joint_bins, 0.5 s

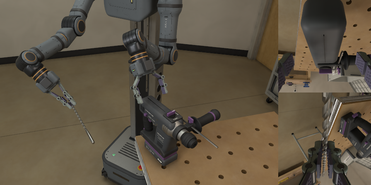R joints 49 -11 41 38 -92 -40, 600 56 188, -14 71 -69, -72 41 56, 7. L joints 7 7 121 -27 -109 51, 467 356 244, 25 53 -81, -90 43 0, 100. Torso joints 924. Camera 1157 708 802, -71 -42 -57, -51 86 0

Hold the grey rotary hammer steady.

128 128 127 128 128 128 0 137 168 112 195 114 158 240 128
